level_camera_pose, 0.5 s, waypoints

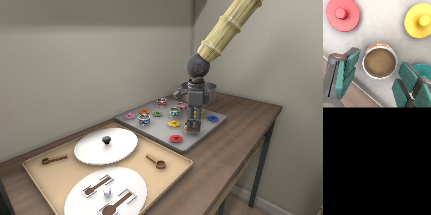R 129 360 670, 0 100 -1, 21 1 98, 64. Base. Camera 408, -1 40 92, 100 1 0
R532590417500600499521501598064 B500500500

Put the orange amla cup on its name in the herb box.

R532590417500600499521500598041
